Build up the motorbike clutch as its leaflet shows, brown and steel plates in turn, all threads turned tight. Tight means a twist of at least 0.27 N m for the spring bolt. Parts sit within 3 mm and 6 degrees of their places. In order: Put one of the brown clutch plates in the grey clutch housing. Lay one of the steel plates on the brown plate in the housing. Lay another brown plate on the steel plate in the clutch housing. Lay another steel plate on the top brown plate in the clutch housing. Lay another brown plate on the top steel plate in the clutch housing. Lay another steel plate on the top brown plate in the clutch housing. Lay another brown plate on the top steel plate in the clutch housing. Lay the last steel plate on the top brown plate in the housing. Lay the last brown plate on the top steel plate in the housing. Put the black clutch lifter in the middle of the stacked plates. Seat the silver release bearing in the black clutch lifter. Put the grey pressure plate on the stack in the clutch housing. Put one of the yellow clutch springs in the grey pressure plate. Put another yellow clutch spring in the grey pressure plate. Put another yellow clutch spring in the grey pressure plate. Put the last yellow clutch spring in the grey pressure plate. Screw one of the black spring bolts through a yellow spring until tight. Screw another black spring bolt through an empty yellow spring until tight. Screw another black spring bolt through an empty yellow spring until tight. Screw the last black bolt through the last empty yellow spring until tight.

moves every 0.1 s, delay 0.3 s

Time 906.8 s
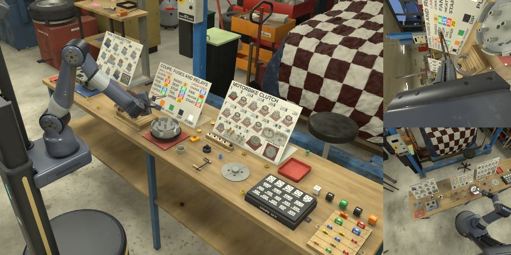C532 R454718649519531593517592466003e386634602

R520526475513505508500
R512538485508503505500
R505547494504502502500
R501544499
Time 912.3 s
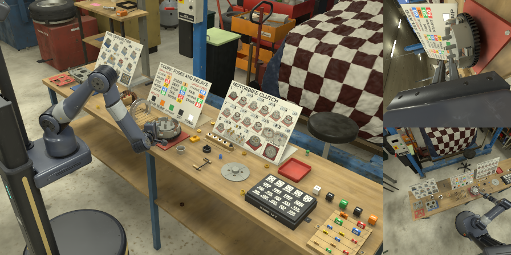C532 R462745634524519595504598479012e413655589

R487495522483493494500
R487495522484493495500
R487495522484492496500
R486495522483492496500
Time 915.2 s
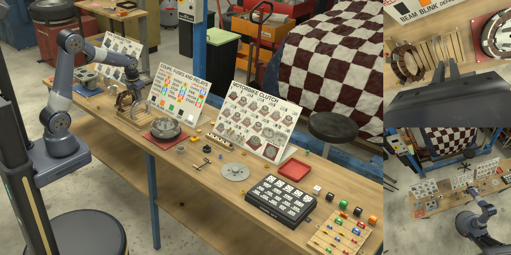C532 R434735685512599511572499430015e373632630

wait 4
R499504498
R500509498
R501511499
R501510500
hold
R500501499
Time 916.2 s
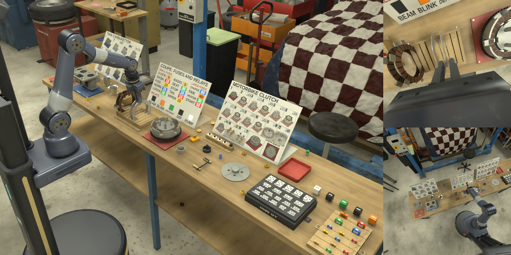C532 R434738685512599511572499430015e374633630

hold
R500500499500500500485
hold
hold
hold
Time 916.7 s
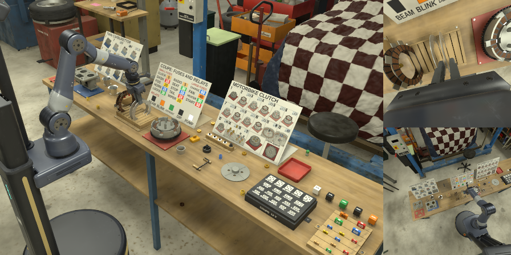C532 R434740685512599511572499430015e375633631

hold
hold
hold
hold
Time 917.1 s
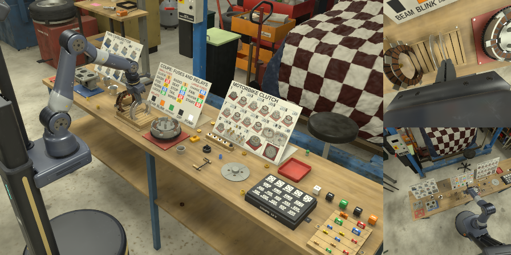C532 R434740685512599511572499430002e376633632

R499484500
R499468500
R499456499
R500452498502500500500
R504459494506502502500
R507473489510505504500
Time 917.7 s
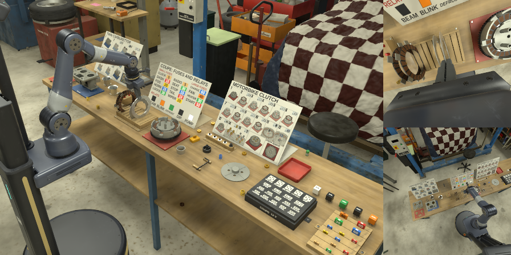C532 R434733685512599511572499430002e373632629

R510489485513507505500
R510501483515507505500
R511508482515508505500
R512510482515508506500
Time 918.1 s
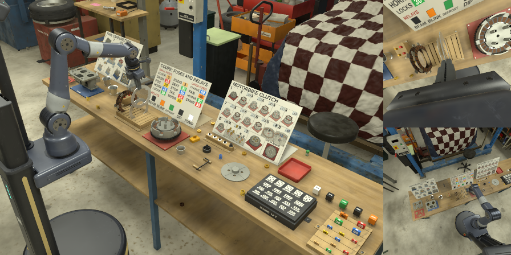C532 R436716682509597521568510427002e368629622

R512510482516508506500
R512510482516508506500
R512510482515508505500
R512509482515508505500
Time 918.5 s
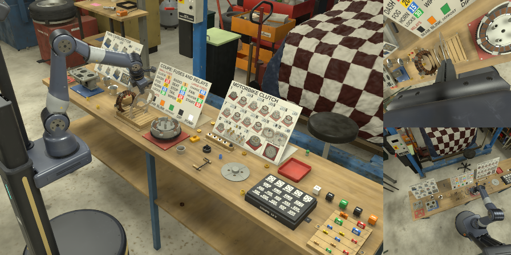C532 R441720675504590543557533425002e369628617

R512509481515507506500
R512509481516507506500
R512509482516508506500
R512509482515508506500
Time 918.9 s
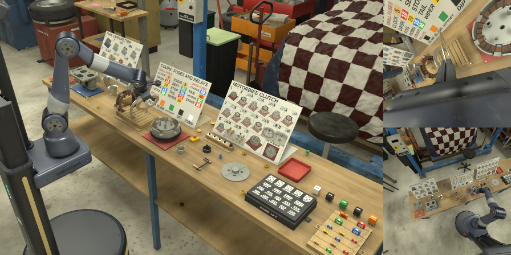C532 R446724667503578563544555429002e376630613

R512509481515508506500
R512509480516508506500
R513509481516507505500
R513509481515507505500
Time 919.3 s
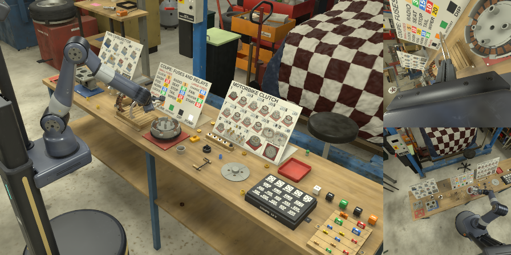C532 R452728659505561579530574441002e386633609

R513508480515508506500
R513508480516508506500
R513508480516508506500
R513509480515507506500
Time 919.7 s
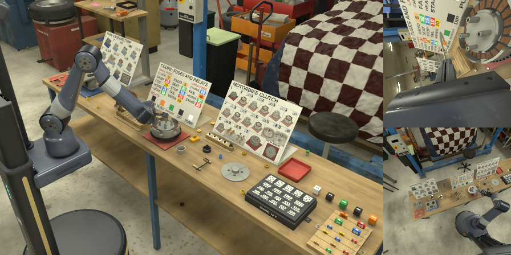C532 R457732651510544589519588455002e398640602

R513513479516507506500
R512519481515507505500
R508524487510506503500
R504525494505503502500
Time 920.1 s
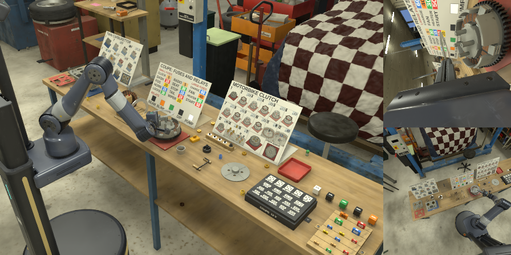C532 R464737641519520596504598479002e409650594

R501515498502501501500
R499504499
hold
hold
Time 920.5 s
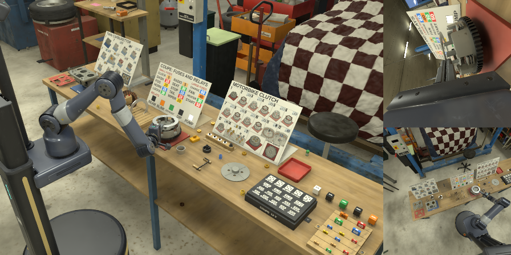C532 R467747636525508597498600492002e420663588

hold
hold
R499499501
hold
R499499501
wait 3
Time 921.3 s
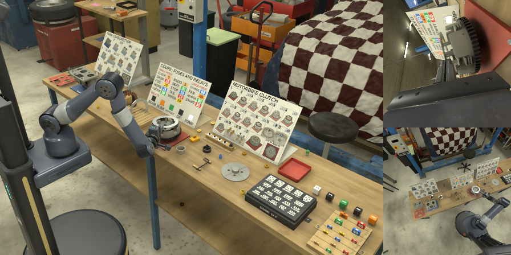C532 R467747636525508597498600492002e420664588

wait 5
R499500500
R499502500501500499500
R500504500
R500505500
R499504500
R499504500
R499504500
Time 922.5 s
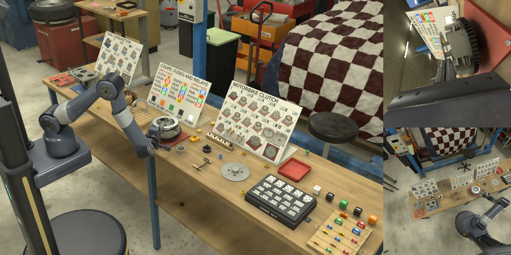C532 R467748636525507597499600493002e421665588

R500505500
R500505500
R499504500
R499504500
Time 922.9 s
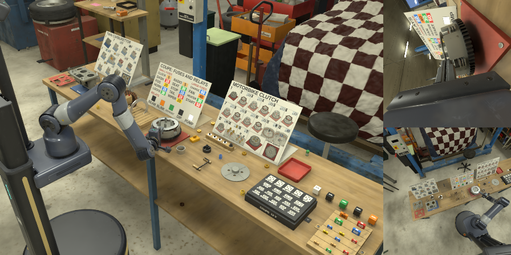C532 R467751636525507597499600493002e422667588

R499504500
R499503500
hold
R499500500
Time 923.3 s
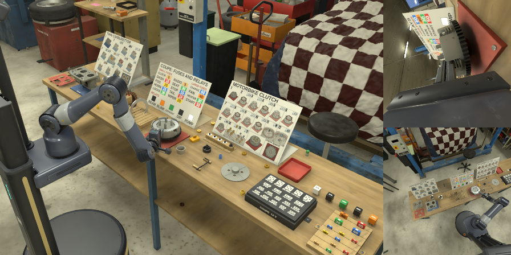C532 R467753636525507597499600493002e423669587

hold
hold
R499499500500499500510
R499499500500499500507
hold
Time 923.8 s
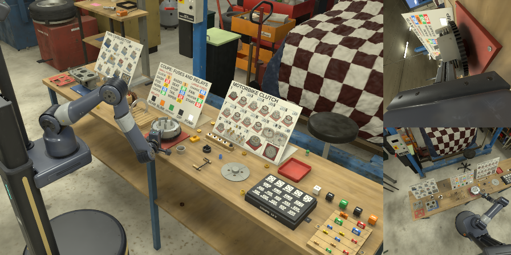C532 R467754636525507597499600493002e424670587

hold
R499501496
R496501487
R494495482499501500504
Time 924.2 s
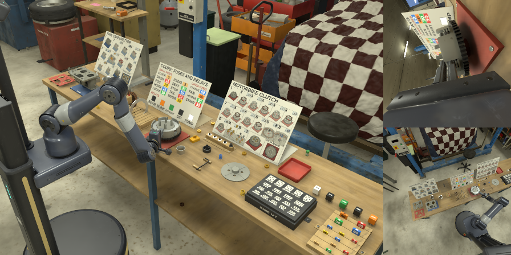C532 R467754636524507597499600493006e424670587

R494482486
R491474498496500497500
R484479515490500493500
R478487526486500491500
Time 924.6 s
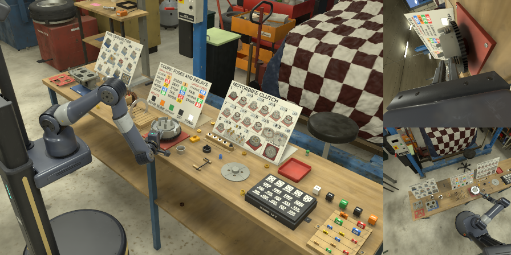C532 R466753632525507597499600493010e423669584

R477492529485500490500
R477494529485500490503
R476494528486499490500
R475494528485497491500
